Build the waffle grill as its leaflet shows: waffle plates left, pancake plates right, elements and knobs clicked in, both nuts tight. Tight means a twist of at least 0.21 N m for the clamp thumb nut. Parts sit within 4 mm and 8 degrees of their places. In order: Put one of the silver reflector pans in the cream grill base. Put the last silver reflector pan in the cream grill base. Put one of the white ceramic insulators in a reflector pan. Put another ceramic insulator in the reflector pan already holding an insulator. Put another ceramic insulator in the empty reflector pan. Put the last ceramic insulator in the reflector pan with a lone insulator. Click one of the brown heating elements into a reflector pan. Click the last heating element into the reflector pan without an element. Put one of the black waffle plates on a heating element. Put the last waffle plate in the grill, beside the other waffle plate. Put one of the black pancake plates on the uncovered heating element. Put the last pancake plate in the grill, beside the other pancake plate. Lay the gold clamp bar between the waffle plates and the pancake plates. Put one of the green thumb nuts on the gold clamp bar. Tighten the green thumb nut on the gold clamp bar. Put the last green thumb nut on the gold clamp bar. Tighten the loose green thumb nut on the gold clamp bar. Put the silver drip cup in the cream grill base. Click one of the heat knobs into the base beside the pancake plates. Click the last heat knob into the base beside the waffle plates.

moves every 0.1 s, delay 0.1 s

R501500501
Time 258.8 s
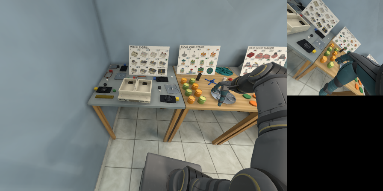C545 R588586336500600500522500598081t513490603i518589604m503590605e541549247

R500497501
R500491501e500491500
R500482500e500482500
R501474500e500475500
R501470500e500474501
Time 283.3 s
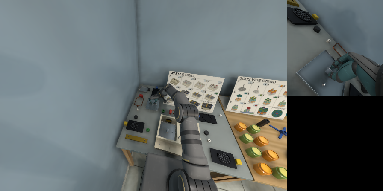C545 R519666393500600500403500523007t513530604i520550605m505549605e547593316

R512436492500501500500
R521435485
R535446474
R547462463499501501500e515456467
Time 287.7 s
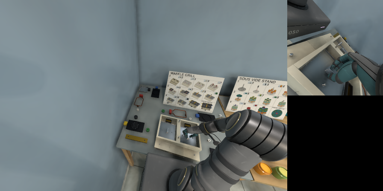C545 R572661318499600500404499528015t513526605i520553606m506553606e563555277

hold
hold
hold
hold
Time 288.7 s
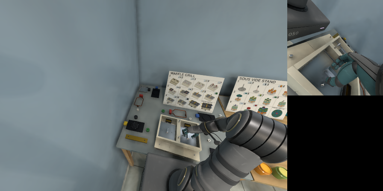C545 R572658318499600500404499528034t513516605i520563606m506563606e562555276

R475462519498500501500
R459469530497500501500
R446481539496500501500
R440492544496500501500
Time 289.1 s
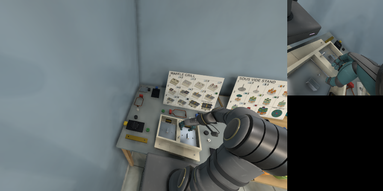C544 R562646325498600498404499528034t513516605i520563606m506563606e555552272

R438499546496500501500
R437504547496500501500
R437506547496500502500
R437507547496501502500
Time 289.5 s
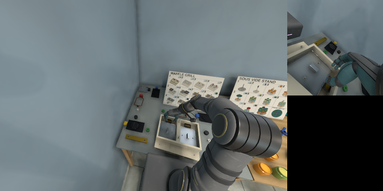C545 R541646341498600492404500528034t513516605i520563606m506563606e552553278

R437508546496501502500
R437508546496501501500
R437508546497500501500
R437507547497501501500
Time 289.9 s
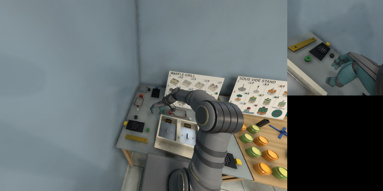C545 R518648356496599486404500528034t513516605i520563606m506563606e550560291

R438507546497501502500e473537539
R439508545497501502500
R446512540498500501500
R455517534499500501500
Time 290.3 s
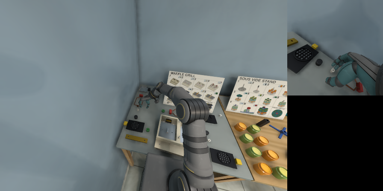C545 R496650372495598481404500528034t513516605i520563606m506563606e541572305

R470522524
R484524513500501501500
R495521505
hold
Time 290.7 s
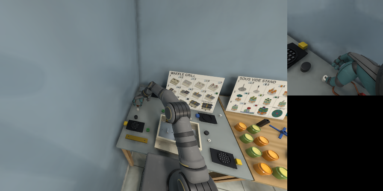C545 R486658380494598480404500528034t513516605i520563606m506563606e534586313

hold
hold
hold
R501511500
R501521501
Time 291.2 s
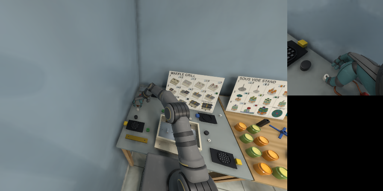C545 R486660380494598480404500529034t513516605i520563606m506563606e534588314

R500526500
R500522500
R500517500
R501513500
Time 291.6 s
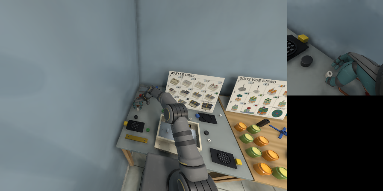C545 R486666380494598480404500529034t513516605i520563606m506563606e534592315

R501508500
hold
hold
Rt500504500i500496500m500497500
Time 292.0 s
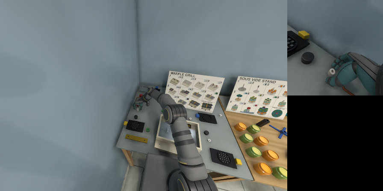C545 R485671380494598480404500529034t513516605i520563606m506562605e534594316

Rt500506500i500494500m500495500
Ri500494500
Rt500505500i500494500m500495500
Rt500504500i500494500m500495500
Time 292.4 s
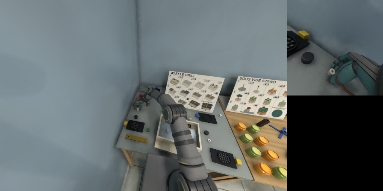C545 R485671380494598480404500529024t513521605i520557606m506558605e534594316

Rt500504500i500494500m500495500
Rt500504500i500494500m500495500
Rt500505500i500494500m500495500
Rt500500499i500498499m500495500
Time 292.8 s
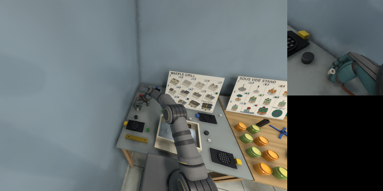C545 R485671380494598480404500529014t513525605i521550606m506553605e534594316

Rt500499500m499495500
Rm499495500
Rt500503500i499498500m499500500
Rt501509498i499496499m500500499
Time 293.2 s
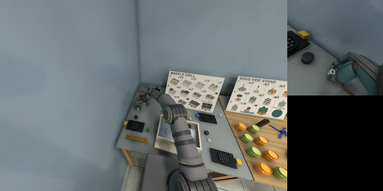C545 R485671380494598480404500529012t513524605i521549605m505548605e534594316

Rt501511497i499495499m500499499
hold
Ri499494498m500497499
R501498500t500508498
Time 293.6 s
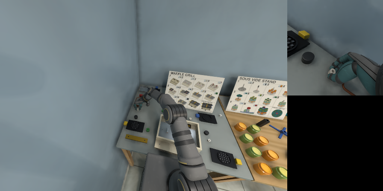C545 R486671380494598480404500529009t513527604i520549606m505549605e534594316

R501489500500498500500
R501476499500497500500
R503459499500492500500
R508447497500487500500
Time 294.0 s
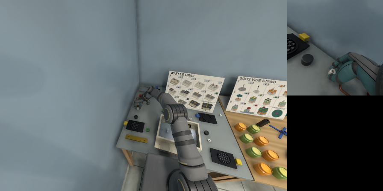C545 R486666380494598480404500527009t512527604i521548605m505549605e534593316

R519440493500481500500
R532442487500477500500
R549457478499473500500
R561475471499470500500
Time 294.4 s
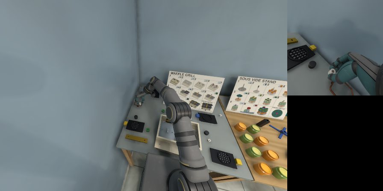C545 R493646377499598480400500504009t512527604i521548605m505549605e536588314

R565491461499469500500
R563497454499468500500
R559499447499467500500e515467479
R556499443499467500500
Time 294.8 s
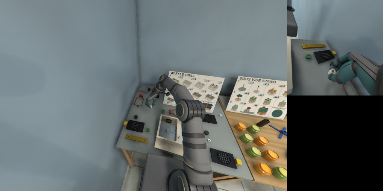C545 R514643364506598481405500467009t512527604i521548605m505549605e544579310

R553500441499468500500
R551502439499469499500
R549506439499471499500
R547511441498473499500
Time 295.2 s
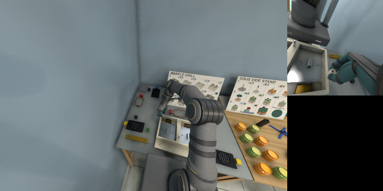C545 R533643344513598485424500434009t512527604i521548605m505549605e548567301

R540520450498478500500
R531527462499482500500
R519530476499488500500
R510527488499493499500
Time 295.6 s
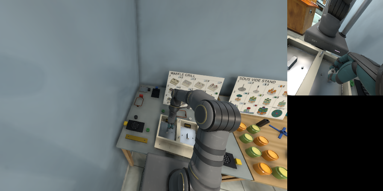C545 R546650327517598488444500417009t512527604i521548605m505549605e550561293

R504518496
hold
hold
Rt502508498i498494498
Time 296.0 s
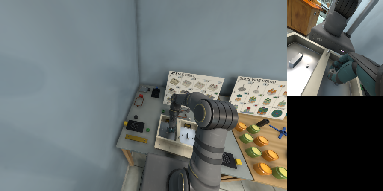C545 R547656326518598488447499415009t512527604i521548605m505549605e551562294

hold
hold
R500500499502500502500
R501502498503500503500
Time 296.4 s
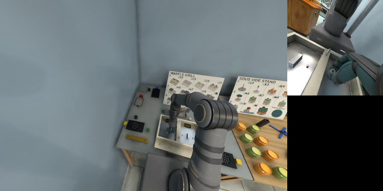C545 R547656326518598488447500415009t512527604i520548605m505549605e551562294

R501505498
R501508499
R501509500
R501509500
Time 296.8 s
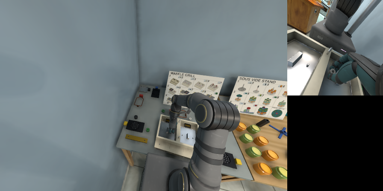C545 R547658325516598491447500415009t512527604i520548605m505549605e551562294

hold
hold
hold
hold
R501503500499500503500
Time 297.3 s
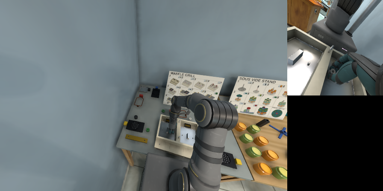C545 R547660325516598491447500415009t512526604i520548605m505549605e552563295

R501507500498500506500
R501507501498500506500
hold
hold
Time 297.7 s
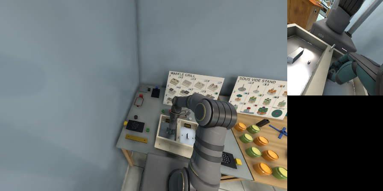C545 R547662325511599489447496415009t512527604i520548605m505549605e553564297

hold
Rt501506498i499495498m500498499
Rt500502500i500498500m500499500
Rt500499500i500501500m500501500
Rt500499500i500501500m500502500
Rt500498500i500502500m500502500
Rt500498500i500503500m500503500
Rt500494500i500507500m500506500
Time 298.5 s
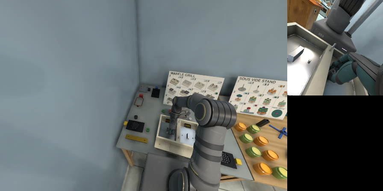C545 R547662325510599489447496415013t512525605i520550606m505551605e553565297

Rt500488500i500512500m500511500
Rt501487499
Rt501489499
Rt500493499
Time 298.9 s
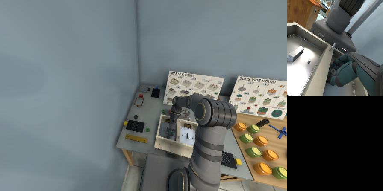C545 R547662325510599489447496415032t513516604i520560606m505560605e553565297

Rt500500501
R501498500t500504501
R501490499t500506501
R501479499500501500500t500505500
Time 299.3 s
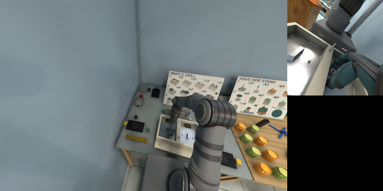C545 R547662325510599489447496415039t513511604i520563606m505562605e553565297

R501463500501506501500
R503451502501513501500
R510441505501521501500
R520437510502528501500
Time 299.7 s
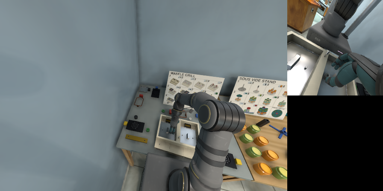C545 R548651325509599489442496419034t513516604i520563606m505562605e553560291

R534448517502532502500
R546465524503534502500
R554488528502534502500
R556504529503534501500
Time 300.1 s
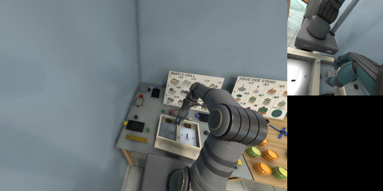C545 R555634329504599490420497440034t513516604i520563606m505562605e555556284

R555516526503534500500
R555522523503534499500
R556526518503534499500
R557528514503534499500
